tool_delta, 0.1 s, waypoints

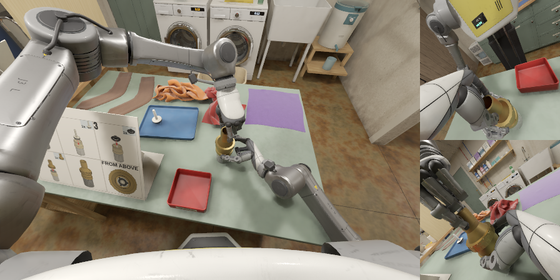R 57 515 338, -92 31 22, 23 0 97, 56, tips 13 18 134, 25 90 138, 7 92 135, -11 46 61. L 54 430 343, 2 100 -1, -35 1 94, 20, tips 15 -26 133, 16 -76 135, 7 -48 68, -11 -46 60. Camera 591, 0 81 59, 100 0 0

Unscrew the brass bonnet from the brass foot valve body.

R500500499500500501486t501544484i500492499m499468491r500499500 L498499500500501558509t499507500i500494500m500501506r500501505
